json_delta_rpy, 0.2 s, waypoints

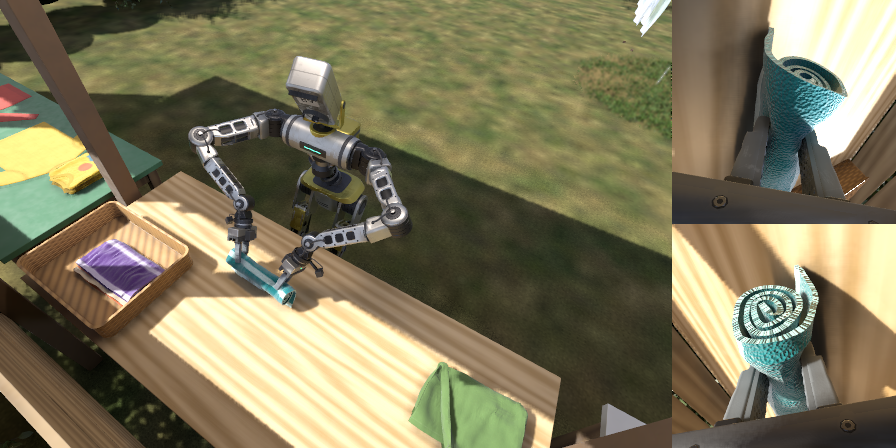R 511 -55 881, 58 28 -77, -80 2 -60, 26. L 523 135 881, 57 -27 -77, 80 -2 60, 26. Base. Camera 989 573 1936, -59 -30 -75, -51 86 6

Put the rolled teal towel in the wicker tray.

{"right": {"position": {"x": -6.9, "y": -5.1, "z": 18.6}, "rotation": {"roll": -0.3, "pitch": 0.7, "yaw": 0.0}, "grip": 0.23}, "left": {"position": {"x": -8.4, "y": -5.7, "z": 18.9}, "rotation": {"roll": -0.3, "pitch": 0.7, "yaw": 0.0}}, "base": {"forward": 0.1, "left": 0.0, "turn_left": 0.0}}
